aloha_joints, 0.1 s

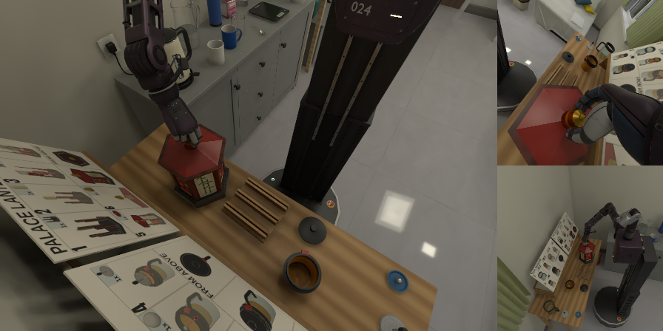R joints 85 79 -121 105 102 -39 -54, 360 -320 256, -8 -20 -98, 35 91 -22, 36, tips 13 15 105, 20 63 105, 5 64 105, -8 34 56, -18 33 50. Torso joints 933. Base. Camera 647 -4 732, -48 -24 -84, -45 89 1
[1.492, 1.372, -2.114, 1.841, 1.780, -0.679, -0.949, 0.45, 0.013, 0.015, 0.105, 0.020, 0.063, 0.105, 0.005, 0.064, 0.105, -0.008, 0.034, 0.056, -0.018, 0.033, 0.050, 0.933, 0.000, 0.000, 0.000]

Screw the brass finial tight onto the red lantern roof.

[1.453, 1.290, -2.049, 1.740, 1.943, -0.908, -1.510, 0.45, 0.013, 0.014, 0.105, 0.020, 0.063, 0.105, 0.005, 0.064, 0.105, -0.008, 0.034, 0.056, -0.018, 0.033, 0.050, 0.933, 0.000, 0.000, 0.000]
